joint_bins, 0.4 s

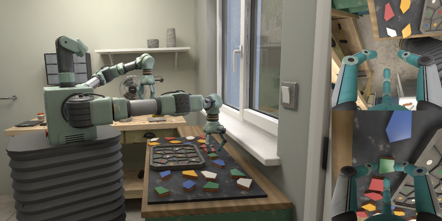R joints 91 12 -101 41 -112 100 33, 667 -155 59, 0 0 -100, -81 58 0, 40, tips 0 -32 145, 23 13 144, -23 13 144. L joints 116 44 -97 79 -122 133 -103, 534 319 290, 0 0 -100, 0 -100 0, 54, tips 0 37 147, 30 -17 146, -29 -17 146. Torso joints 333. Base. Camera -81 -1079 456, 46 87 -16, 88 -47 -4

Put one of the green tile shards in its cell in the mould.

128 126 127 123 129 130 124 101 128 128 128 128 128 128 128 128 128 128 128 128 128 128 128 128 107 128 128 128 128 128 128 128 128 128 128 128 128 128
